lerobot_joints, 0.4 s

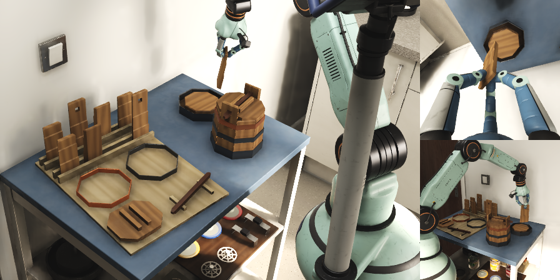R joints 22 32 79 1 49 -60, 585 -245 215, 23 -12 -97, 78 62 11, 3, tips 0 -15 146, 5 5 143, -6 5 143. Torso joints 303. Base. Camera -325 1044 1079, 47 -64 -61, -77 -63 7
{"j1.pos": 22.3, "j2.pos": 31.9, "j3.pos": 79.1, "j4.pos": 1.3, "j5.pos": 48.8, "j6.pos": -60.2, "grip.pos": 2, "thumb_x.pos": 0.0, "thumb_y.pos": -14.5, "thumb_z.pos": 145.9, "index_x.pos": 5.2, "index_y.pos": 4.9, "index_z.pos": 143.0, "middle_x.pos": -5.7, "middle_y.pos": 4.9, "middle_z.pos": 143.1, "t1.pos": 303.5, "forward.pos": 0.0, "left.pos": 0.0, "turn_left.pos": 0.0}

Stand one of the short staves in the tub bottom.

{"j1.pos": 20.8, "j2.pos": 37.1, "j3.pos": 76.9, "j4.pos": -4.1, "j5.pos": 49.6, "j6.pos": -61.3, "grip.pos": 1, "thumb_x.pos": 0.0, "thumb_y.pos": 3.0, "thumb_z.pos": 136.4, "index_x.pos": -10.2, "index_y.pos": -6.2, "index_z.pos": 131.2, "middle_x.pos": 9.3, "middle_y.pos": -6.1, "middle_z.pos": 131.5, "t1.pos": 303.5, "forward.pos": -0.1, "left.pos": 0.3, "turn_left.pos": 0.0}
